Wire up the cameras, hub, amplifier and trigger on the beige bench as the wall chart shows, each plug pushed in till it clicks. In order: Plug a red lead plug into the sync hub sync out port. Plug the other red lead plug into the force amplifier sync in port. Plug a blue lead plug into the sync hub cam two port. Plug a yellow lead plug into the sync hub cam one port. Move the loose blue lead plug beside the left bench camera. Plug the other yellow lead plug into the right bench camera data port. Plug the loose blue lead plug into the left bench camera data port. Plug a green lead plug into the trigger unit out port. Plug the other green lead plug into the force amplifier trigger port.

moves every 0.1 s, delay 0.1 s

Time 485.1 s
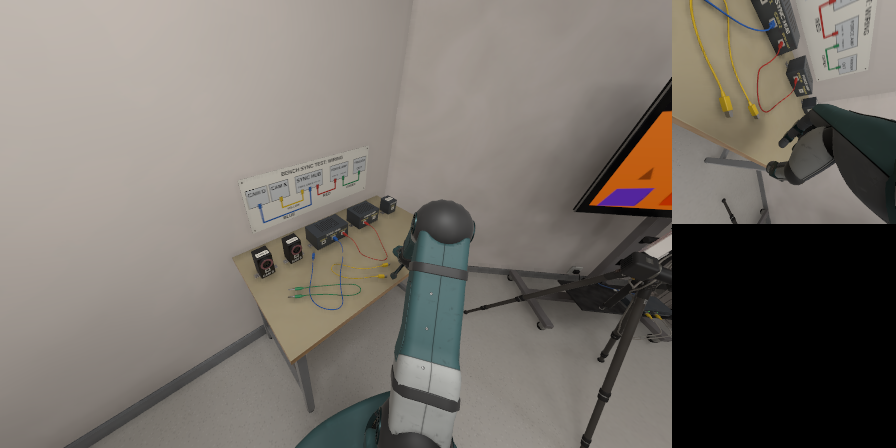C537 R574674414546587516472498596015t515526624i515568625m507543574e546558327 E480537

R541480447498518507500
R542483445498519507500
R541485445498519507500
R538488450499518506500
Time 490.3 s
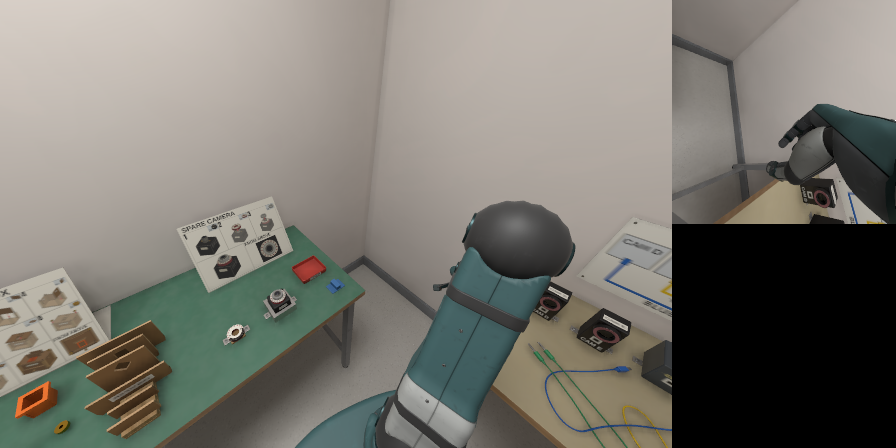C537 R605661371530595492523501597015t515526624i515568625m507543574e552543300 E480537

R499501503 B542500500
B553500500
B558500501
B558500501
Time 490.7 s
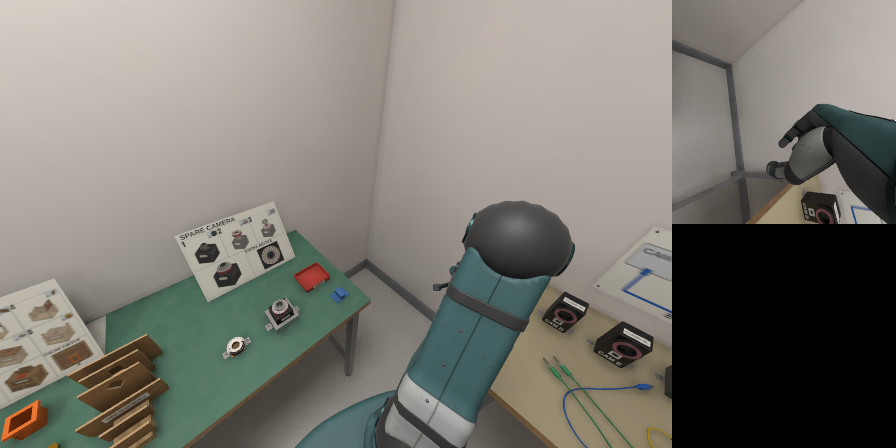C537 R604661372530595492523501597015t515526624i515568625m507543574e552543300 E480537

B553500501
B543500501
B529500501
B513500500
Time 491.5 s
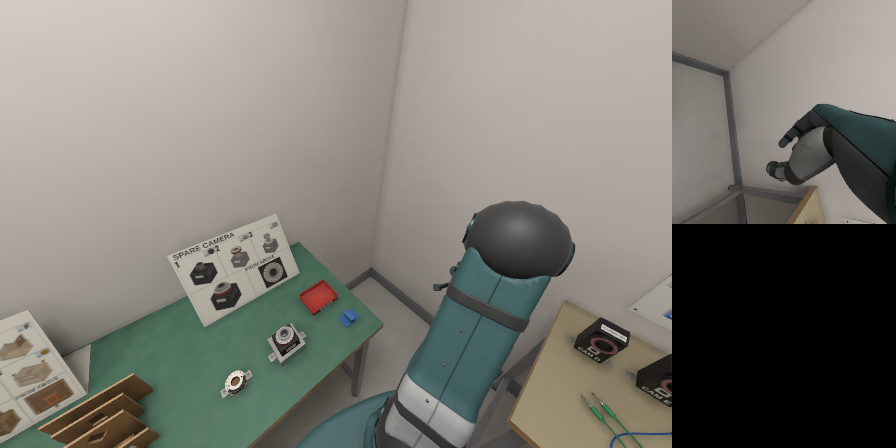C537 R605661372530595492523501597015t515526624i515568625m507543574e552543300 E480537

R501500500 B500500462
R501500499 B500500454
B500500447
B500500440
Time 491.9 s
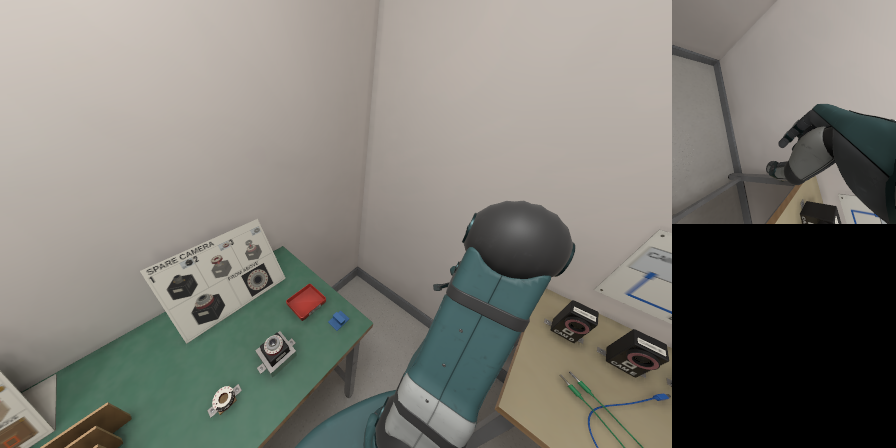C537 R605661371530595492523501597015t515526624i515568625m507543574e552543300 E480537

R501500499 B500500435
B500500429
B500500424
B500500420
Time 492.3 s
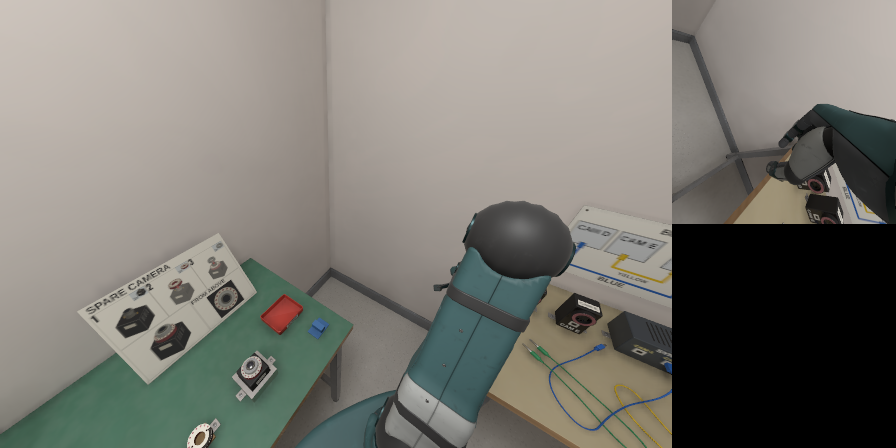C537 R605661371530595492523501597015t515526624i515568625m507543574e552543300 E480537

B500500417
B500500415
R501500500500501500500 B500500414
B500500413
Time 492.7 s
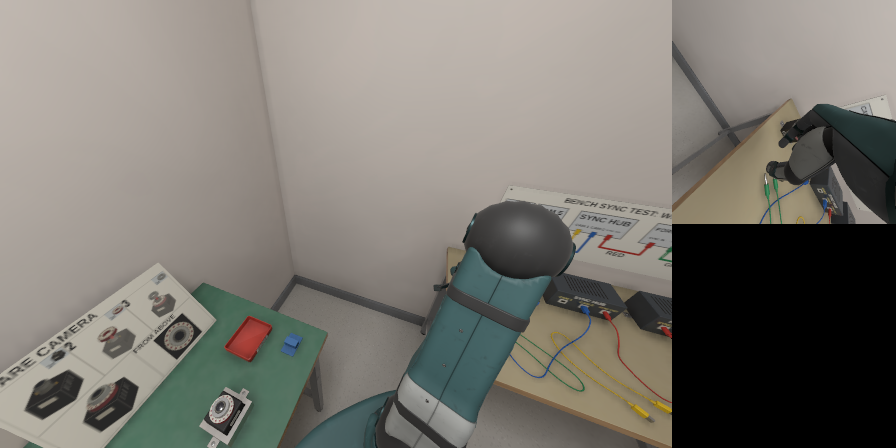C537 R605661371530595492523501597015t515526624i515568625m507543574e553543300 E480537

R500500500500500500500 B500500414
B500500415
B500500418
B500500421
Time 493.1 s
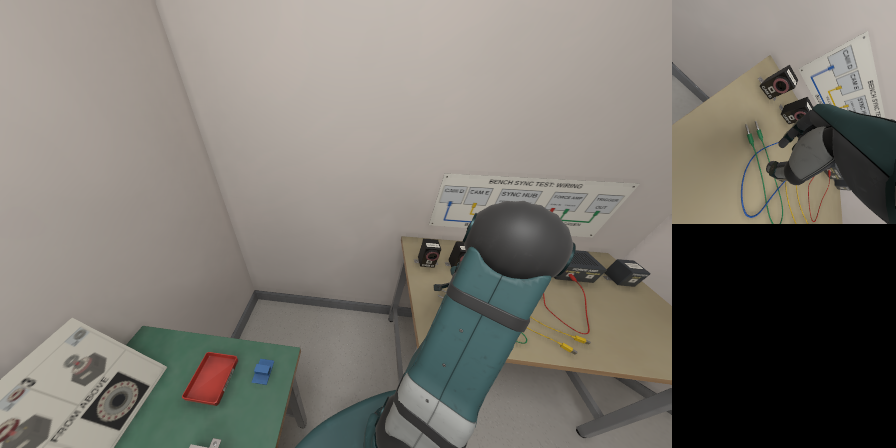C537 R605661371530595492524501597015t515526624i515568625m507543574e552543300 E480537

B500500426
B500500430
B500500436
B500500443
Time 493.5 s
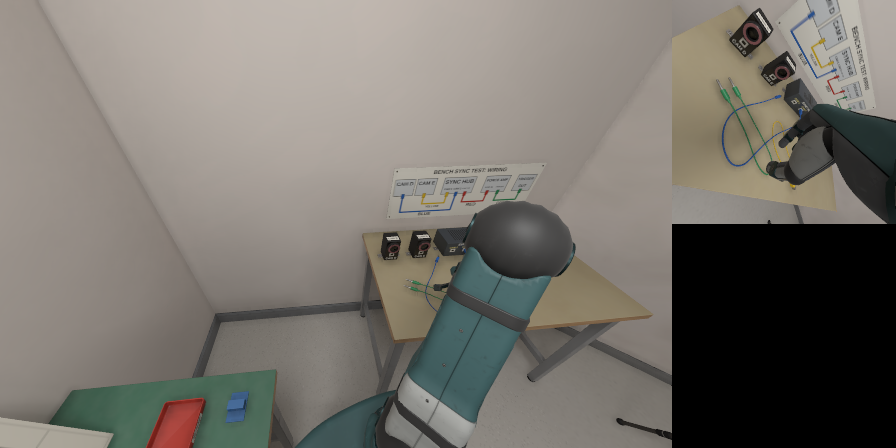C537 R605661371530595492524501597015t515526624i515568625m507543574e552543300 E480537

B500500449
B500500457
R499499500 B500500465
B500500473
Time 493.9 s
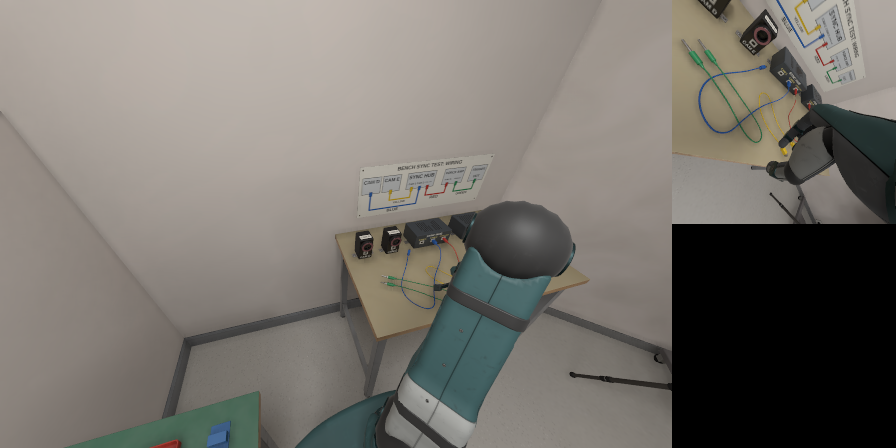C537 R605661371530595492524501597015t515526624i515568625m507543574e552543300 E480537

B500500481
B500500491
R500500501
hold
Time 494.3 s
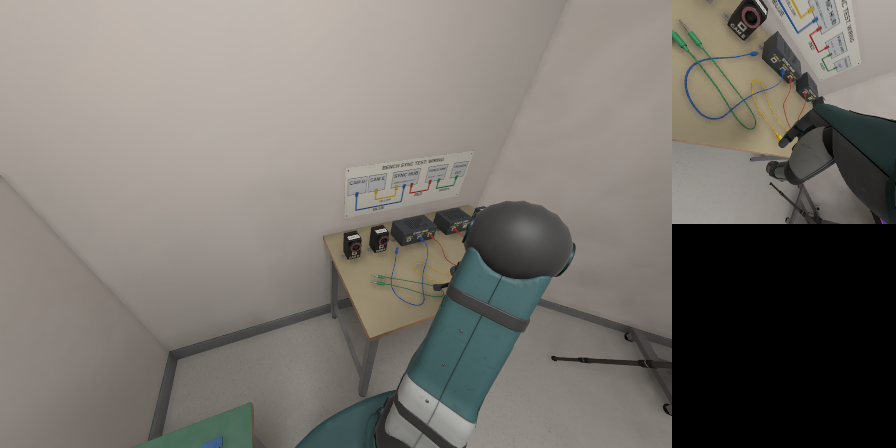C537 R605661371530595492524501597015t515526624i515568625m507543574e552543300 E480537

hold
hold
E496500
E478498
E448496
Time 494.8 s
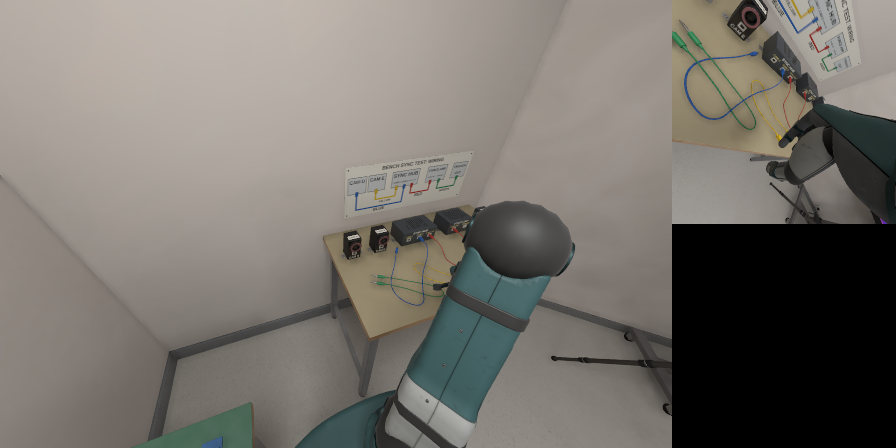C537 R604661372530595492523501597015t515526624i515568625m507543574e552543300 E480537

E416493
E395491
E394491
E413493
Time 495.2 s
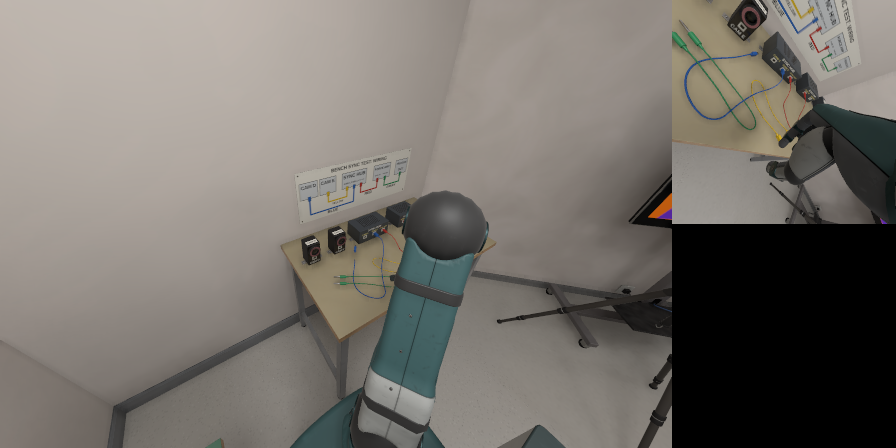C536 R561662395531595500496501600015t515526624i515568625m507543574e530544311 E464535

hold
hold
hold
hold
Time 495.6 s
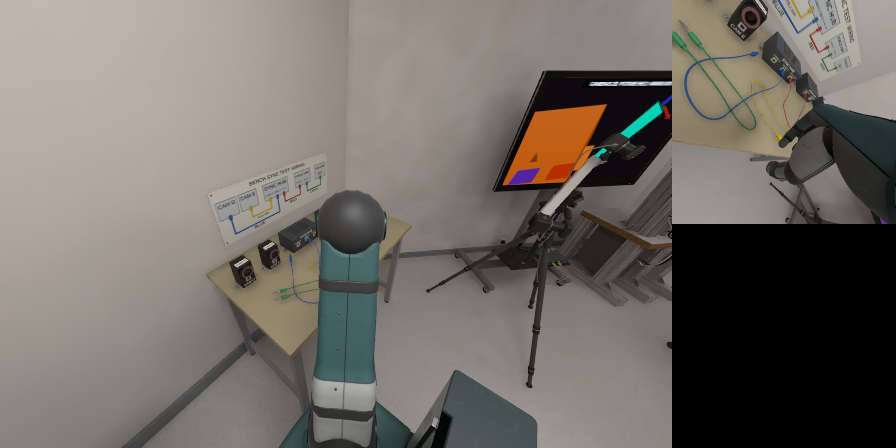C534 R510662405529595509467501594015t515526624i515568625m507543574e504544316 E447534

hold
hold
hold
R502502509501499499500
R504505519501498498500
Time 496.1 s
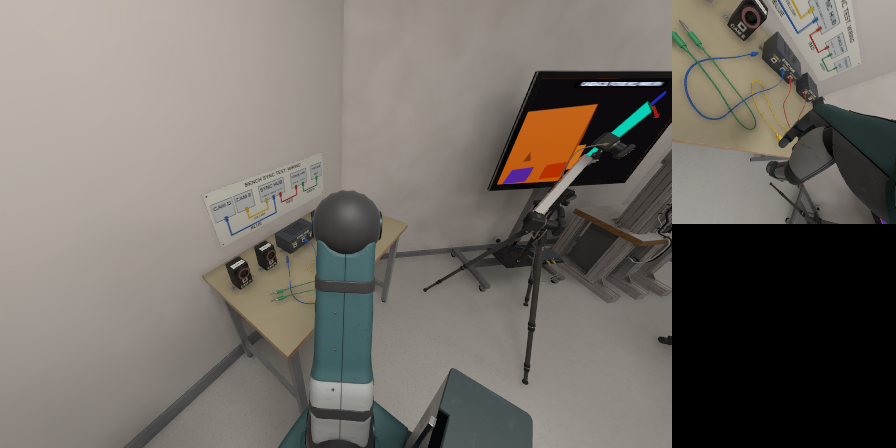C534 R508662405529595509466501594015t515526624i515568625m507543574e503544316 E447534

R506508531502497497500
R508510540503496496500
R510512549503495495500
R511514554503495494500
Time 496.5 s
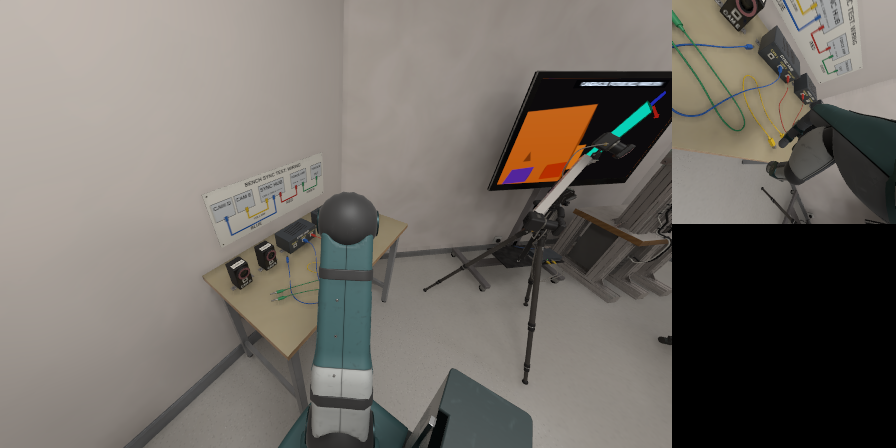C534 R511665417533594513462500593015t515526624i515568625m507543574e504549325 E447534

R511518556504494494500
R510520556505494493500
R510523555505494493500
R510526554504495494500
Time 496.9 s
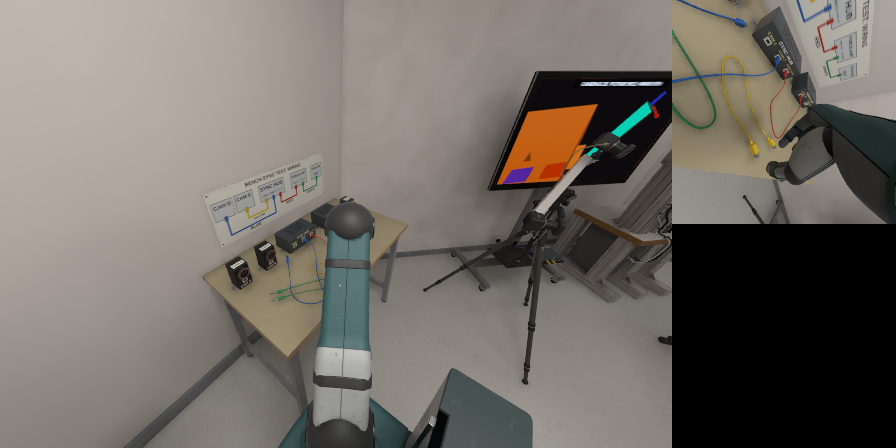C534 R516673442540589521454500589015t515526624i515568625m507543574e506563341 E447534

R510529553504495494500
R509529550504495494500
R508526544504495494500
R507522538504496495500
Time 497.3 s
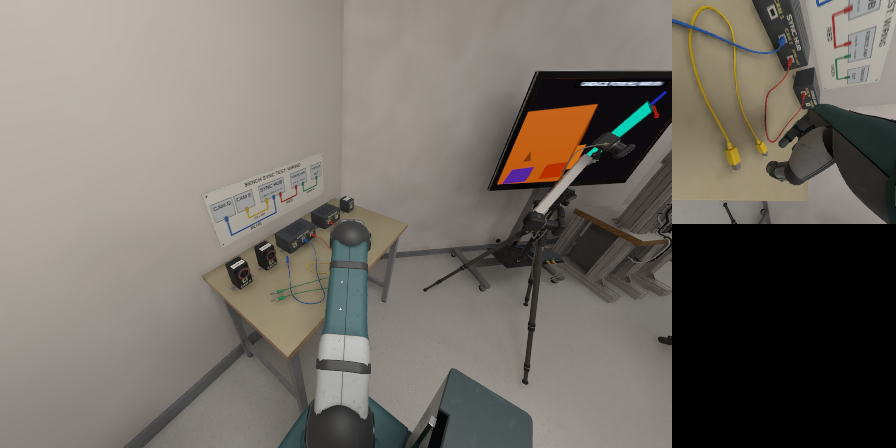C534 R520685464546585527449501586015t515526624i515568625m507543574e508582355 E447534

R505516528503497496500
R503511519503498497500
R501505510
hold
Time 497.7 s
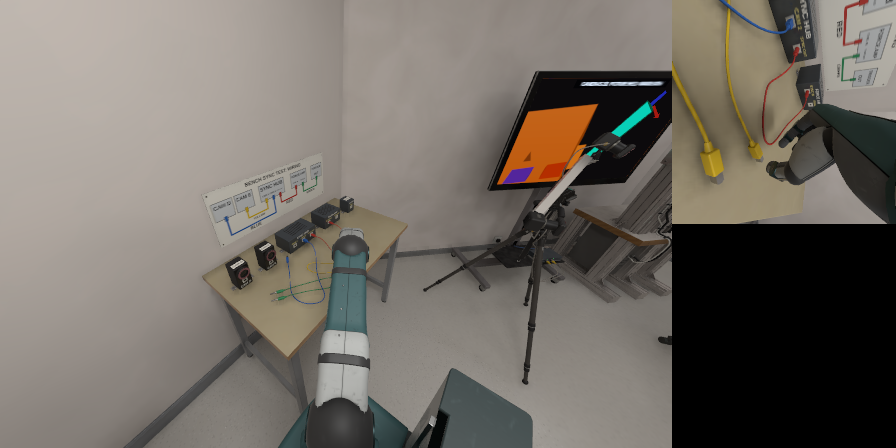C534 R522691475549581532445500584015t515526624i515568625m507543574e509598361 E447534

hold
R499500500500500500500
hold
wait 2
R500503499505501501500
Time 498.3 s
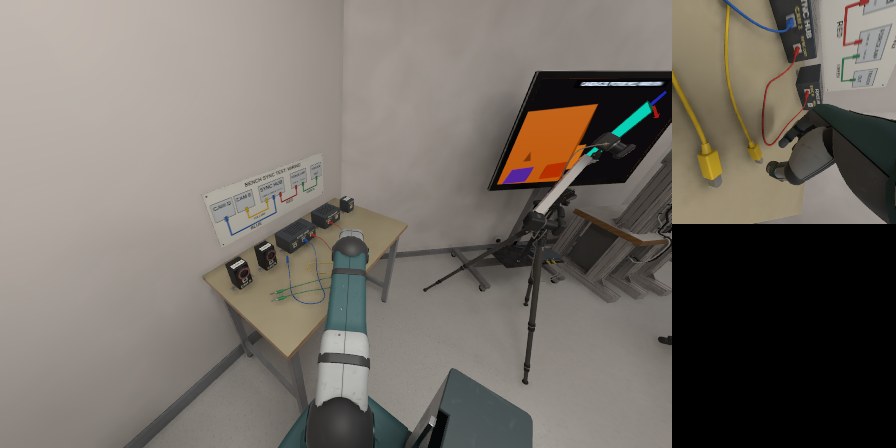C534 R522691475549581532445500584015t515526624i515568625m507543574e509599362 E447534

R500507499510502502500
R500512498513503502500
R500515498515503503500
R500516499513502502500
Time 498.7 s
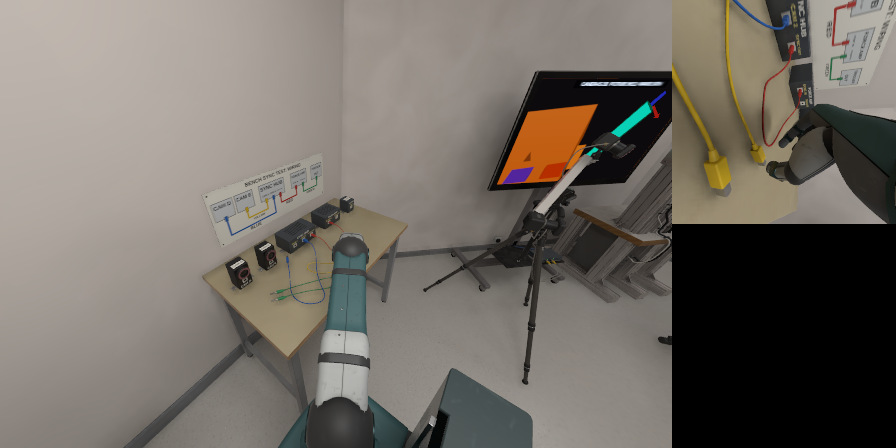C534 R522694475548578540448489584015t515526624i515568625m507543574e509599362 E447534

R500515499509501502500
R500513499505501501500
R500512499
R500507500
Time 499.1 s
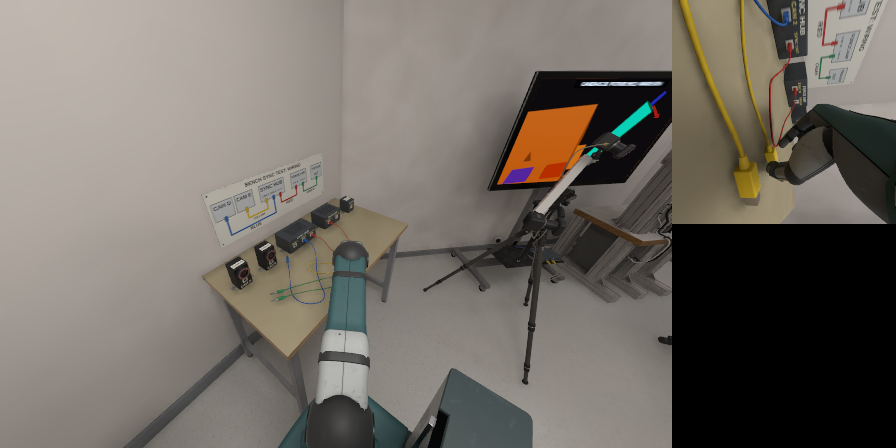C534 R522701475547573549450476583015t515526624i515568625m507543574e509604363 E447534

hold
Rt501500501
Rt501503501i500495500
hold
Rt501504500i500495500
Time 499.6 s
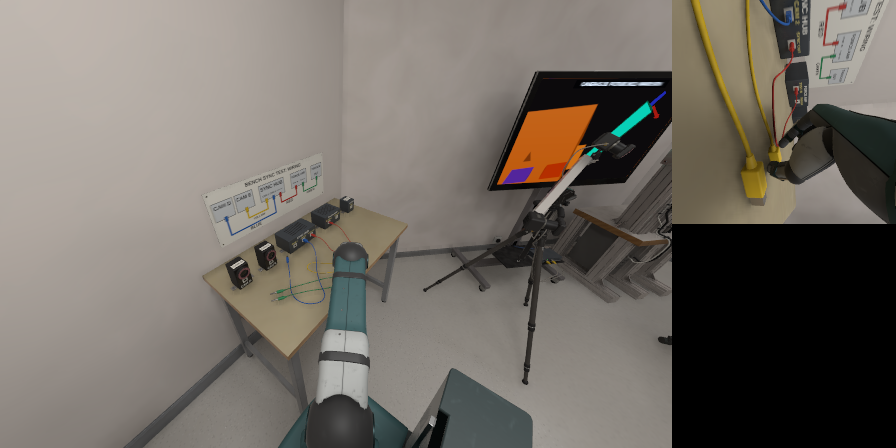C534 R522701475547573550450476583013t514527624i515567625m507543574e509606363 E447534

Rt501505500i500495500
Rt501505500i500495500
Rt501505500i501495500
Rt501505500i501494500
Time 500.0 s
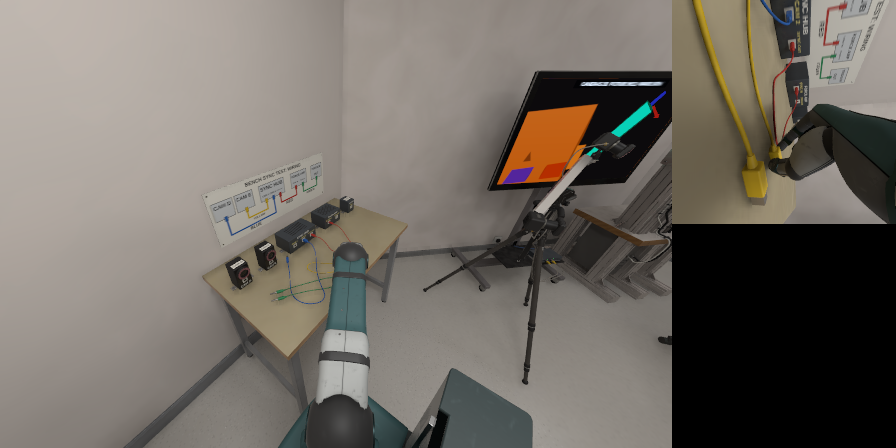C534 R522702475547573549450476583006t514531624i515562626m507543574e509606363 E447534

Rt501501500i500499500
Rt501505498i501495498
Rt501509497i501491497m500500497
Rt501506498i501494498
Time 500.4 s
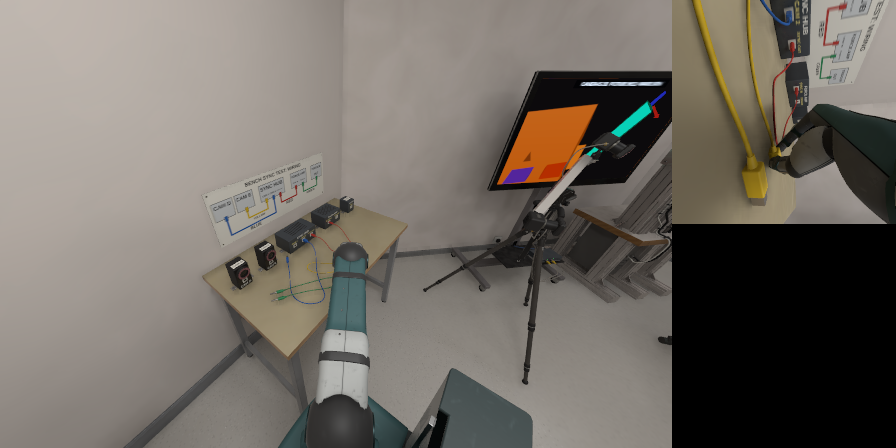C534 R522702475547573549450476583003t515533625i516559626m507543574e509606363 E447534

Rt501504499i501496499m500500497
Rm500500497
Rm500500497
Rm500500497
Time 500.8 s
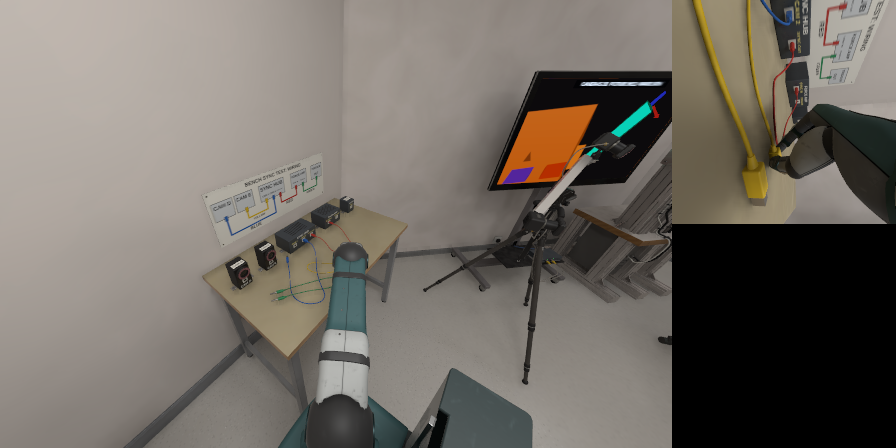C534 R522702475547573549450476583002t515534624i516558626m507543571e509606363 E447534

hold
hold
R500501500
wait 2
R500491500m500501499
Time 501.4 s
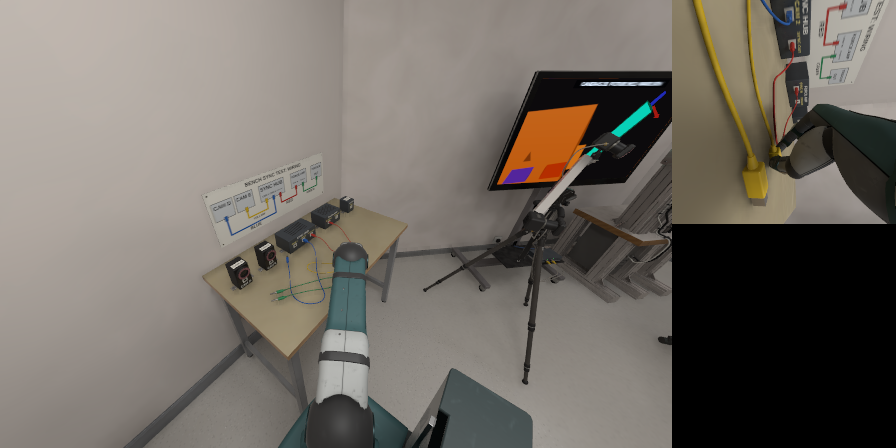C534 R522702475547573550450476583002t515534624i517558626m507544568e509606363 E447534

R498481500499499498500i500496499
R489475501498494491500t501503499
R479476500496488484500i500497499
R470479499495483477500m500499501
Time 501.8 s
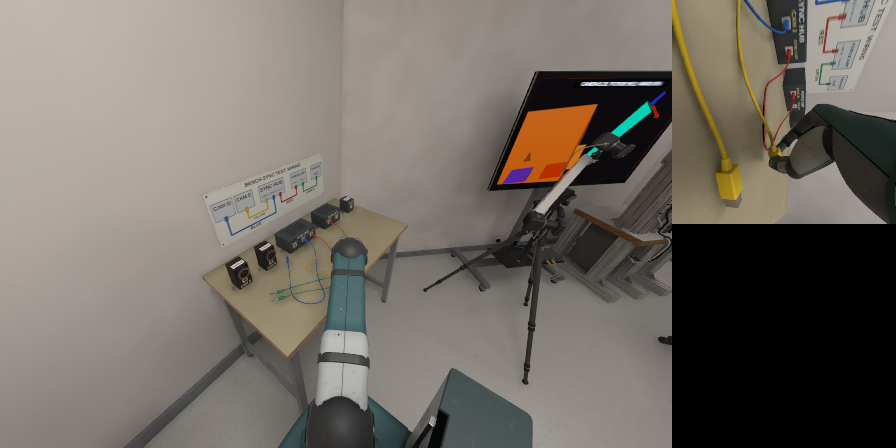C534 R519694475550570551444482580003t515534624i516558626m507545567e508601362 E447534

R465482498494479473500
R463484498494477471500
R463485499495477470500
R463488499496476470500
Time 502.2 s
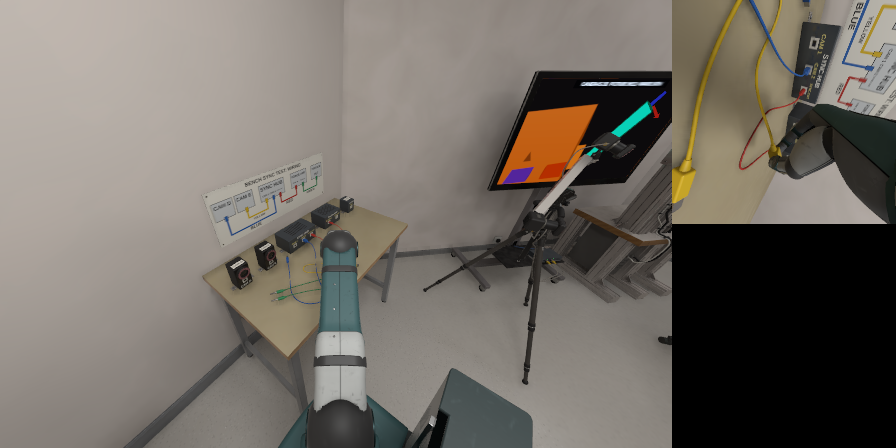C534 R505686475557553563421514560002t516534624i516558626m507544568e501594360 E447534

R464491498496476471500t500505499i500496499
R464495498497476471500i500495498m500501499
R464499498498475471500t500506498i501494498m500501498
R465504498498475472500t500507498i501493498m500500497
